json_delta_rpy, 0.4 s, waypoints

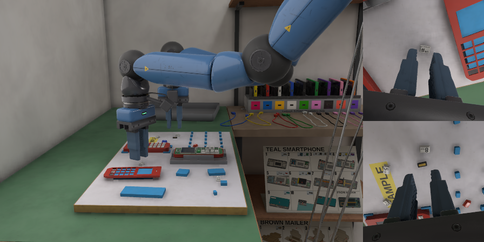R 524 -221 67, 0 0 -100, -100 -4 0, 22. L 586 22 49, 0 0 -100, 47 88 0, 20. Base. Camera 385 833 322, 11 -97 -22, -99 -10 -3

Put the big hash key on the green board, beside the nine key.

{"right": {"position": {"x": 0.4, "y": -0.2, "z": -0.4}, "rotation": {"roll": 0.1, "pitch": 0.1, "yaw": 0.0}}, "left": {"position": {"x": 0.7, "y": -0.2, "z": -15.4}, "rotation": {"roll": 0.0, "pitch": 0.1, "yaw": 3.2}}, "base": {"forward": 0.1, "left": 0.0, "turn_left": 0.0}}
